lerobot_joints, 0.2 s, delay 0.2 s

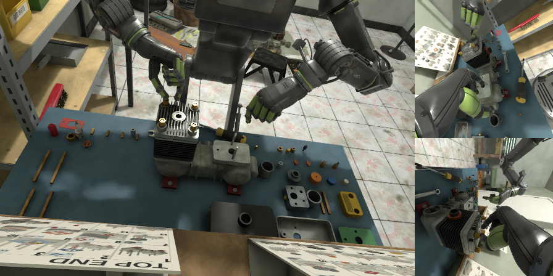R joints 39 84 -61 135 93 -16 -87, 385 -175 228, 77 22 -60, -24 97 5, 1, tips 12 38 121, 15 65 126, 7 44 74, -10 40 66, -21 39 60. L joints 40 40 -46 124 67 -77 -8, 369 75 182, 0 0 -100, -31 95 0, 39, tips 15 -10 124, 15 -84 125, 7 -43 74, -10 -40 66, -21 -39 60. Torso joints 454. Base. Camera 891 -155 662, -66 13 -74, -1 98 18
{"right_j1.pos": 38.7, "right_j2.pos": 84.0, "right_j3.pos": -61.0, "right_j4.pos": 135.0, "right_j5.pos": 93.0, "right_j6.pos": -16.1, "right_j7.pos": -87.3, "right_grip.pos": 1, "right_thumb_x.pos": 11.6, "right_thumb_y.pos": 38.2, "right_thumb_z.pos": 121.2, "right_index_x.pos": 15.0, "right_index_y.pos": 64.9, "right_index_z.pos": 126.1, "right_middle_x.pos": 6.6, "right_middle_y.pos": 43.6, "right_middle_z.pos": 73.7, "right_ring_x.pos": -9.9, "right_ring_y.pos": 40.3, "right_ring_z.pos": 66.0, "right_little_x.pos": -21.0, "right_little_y.pos": 39.0, "right_little_z.pos": 59.9, "left_j1.pos": 40.5, "left_j2.pos": 40.1, "left_j3.pos": -46.5, "left_j4.pos": 123.8, "left_j5.pos": 67.2, "left_j6.pos": -77.1, "left_j7.pos": -7.9, "left_grip.pos": 41, "left_thumb_x.pos": 14.8, "left_thumb_y.pos": -9.6, "left_thumb_z.pos": 124.1, "left_index_x.pos": 15.1, "left_index_y.pos": -84.3, "left_index_z.pos": 125.2, "left_middle_x.pos": 6.6, "left_middle_y.pos": -43.4, "left_middle_z.pos": 74.4, "left_ring_x.pos": -9.8, "left_ring_y.pos": -40.1, "left_ring_z.pos": 66.1, "left_little_x.pos": -21.2, "left_little_y.pos": -39.3, "left_little_z.pos": 59.8, "t1.pos": 453.5, "forward.pos": 0.0, "left.pos": 0.0, "turn_left.pos": 0.0}

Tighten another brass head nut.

{"right_j1.pos": 38.3, "right_j2.pos": 84.1, "right_j3.pos": -61.1, "right_j4.pos": 133.8, "right_j5.pos": 95.6, "right_j6.pos": -16.1, "right_j7.pos": -90.1, "right_grip.pos": 38, "right_thumb_x.pos": 29.7, "right_thumb_y.pos": 2.1, "right_thumb_z.pos": 125.1, "right_index_x.pos": 15.5, "right_index_y.pos": 64.8, "right_index_z.pos": 125.8, "right_middle_x.pos": 6.6, "right_middle_y.pos": 43.7, "right_middle_z.pos": 73.7, "right_ring_x.pos": -9.9, "right_ring_y.pos": 40.3, "right_ring_z.pos": 66.1, "right_little_x.pos": -20.6, "right_little_y.pos": 39.0, "right_little_z.pos": 60.0, "left_j1.pos": 40.8, "left_j2.pos": 39.6, "left_j3.pos": -46.7, "left_j4.pos": 123.6, "left_j5.pos": 67.0, "left_j6.pos": -77.3, "left_j7.pos": -7.7, "left_grip.pos": 41, "left_thumb_x.pos": 14.8, "left_thumb_y.pos": -8.8, "left_thumb_z.pos": 124.8, "left_index_x.pos": 15.2, "left_index_y.pos": -84.5, "left_index_z.pos": 125.2, "left_middle_x.pos": 6.6, "left_middle_y.pos": -43.3, "left_middle_z.pos": 73.6, "left_ring_x.pos": -9.9, "left_ring_y.pos": -40.1, "left_ring_z.pos": 65.2, "left_little_x.pos": -21.1, "left_little_y.pos": -39.3, "left_little_z.pos": 59.8, "t1.pos": 453.2, "forward.pos": -0.3, "left.pos": -0.2, "turn_left.pos": 0.0}
